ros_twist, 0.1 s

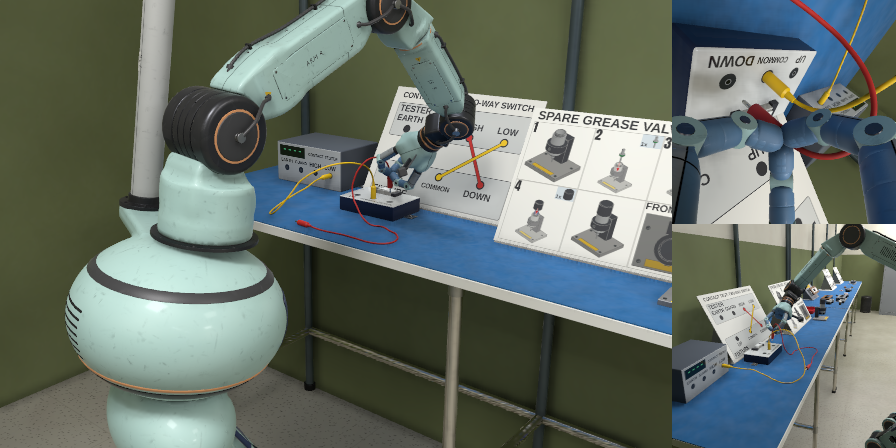R 482 376 102, -21 75 -63, -16 61 78, 2, tips 0 -9 130, 8 2 133, -9 3 132. Base. Camera -330 -1081 513, 40 86 -30, 91 -42 0

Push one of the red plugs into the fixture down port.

twist: {linear: {x: -0.007, y: -0.007, z: -0.027}, angular: {x: -0.06, y: 0.06, z: -0.09}}
gripper: {position: 0.000}
thumb: {thumb_x: 0.000, thumb_y: 0.000, thumb_z: 0.000}
index: {index_x: 0.000, index_y: 0.000, index_z: 0.000}
middle: {middle_x: 0.000, middle_y: 0.000, middle_z: 0.000}
cmd_vel: {linear: {x: 0.000, y: 0.000}, angular: {z: 0.00}}
